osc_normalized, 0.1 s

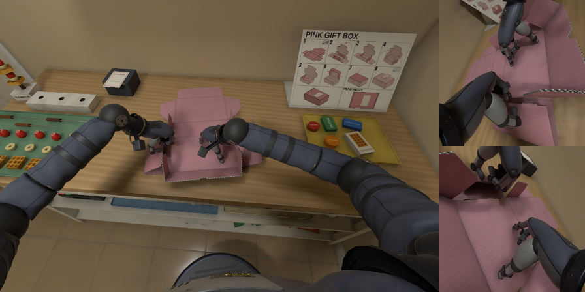R 528 -36 13, 1 0 -100, 86 51 1, 71, tips 12 -13 122, 20 104 125, 6 43 74, -10 79 121, -21 39 60. L 543 123 34, -3 5 -100, -46 89 5, 6, tips 16 -19 106, 20 -35 72, 6 -44 74, -10 -40 66, -21 -39 60. Base. Head -8 54. Camera 118 -10 602, 58 -8 -81, -14 -99 0

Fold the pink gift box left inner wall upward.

[0.000, 0.000, 0.000, 0.000, 0.000, 0.000, -0.17, 0.000, 0.000, 0.000, 0.000, 0.000, 0.000, 0.000, 0.000, 0.000, 0.000, 0.000, 0.000, 0.000, 0.000, 0.000, -0.001, -0.030, -0.049, 0.000, 0.000, 0.000, 0.89, 0.000, 0.000, 0.000, 0.000, 0.000, 0.000, 0.000, 0.000, 0.000, 0.000, 0.000, 0.000, 0.000, 0.000, 0.000, 0.000, 0.000, 0.000, 0.000, 0.000]
